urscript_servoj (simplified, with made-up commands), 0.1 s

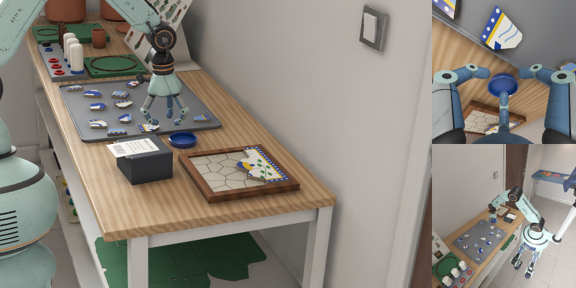R joints 82 30 105 15 40 -7, 41 -507 49, -3 -8 -100, 8 -99 8, 52, tips 0 -34 135, 29 18 135, -29 17 135. Torso joints 144. Base. Camera -1663 16 813, 84 -33 -42, -35 -94 4
servoj([1.4302, 0.5301, 1.8309, 0.2553, 0.6929, -0.1201])
rq_move(161)
set_thumb([0.000, -0.034, 0.135])
set_index([0.029, 0.018, 0.135])
set_middle([-0.029, 0.017, 0.135])
set_torso([0.144])
set_base([0.000, 0.000, 0.0000])

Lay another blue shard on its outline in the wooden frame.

servoj([1.3590, 0.4872, 1.9293, 0.3232, 0.6206, -0.2162])
rq_move(162)
set_thumb([0.000, -0.035, 0.136])
set_index([0.030, 0.018, 0.135])
set_middle([-0.030, 0.017, 0.136])
set_base([0.000, 0.000, -0.0002])
